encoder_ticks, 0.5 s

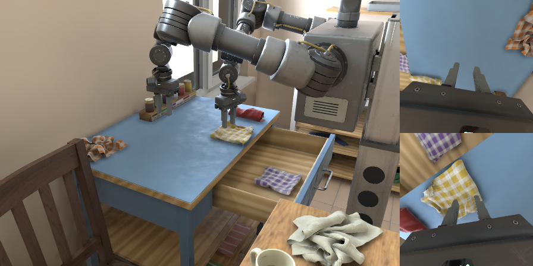R joints 106 -9 -116 102 -60 11 36, 423 29 831, -1 -3 -100, 28 96 -3, 36. L joints 112 24 -118 87 -72 21 62, 585 233 922, 0 0 -100, 100 1 0, 34. Torso joints 651. Base. Camera -115 1179 1385, 46 -78 -43, -87 -50 -1
3259,1946,729,3204,1362,2176,2453,36,3325,2317,701,3037,1228,2288,2752,34,651,0,0,2048

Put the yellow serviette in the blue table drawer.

3263,1892,693,3156,1398,2198,2276,36,3324,2317,701,3037,1228,2287,2753,34,652,0,0,2048
